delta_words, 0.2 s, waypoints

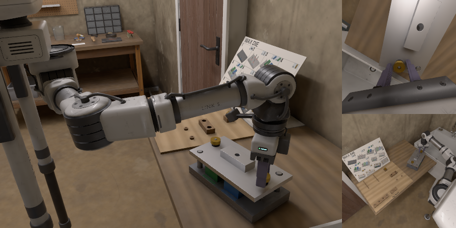R 193 418 523, 0 100 0, 45 0 89, 37. Base. Camera 519, -2 43 90, 100 5 0

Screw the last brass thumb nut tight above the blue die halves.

R right 1 ccw 1 close 37 B499500500
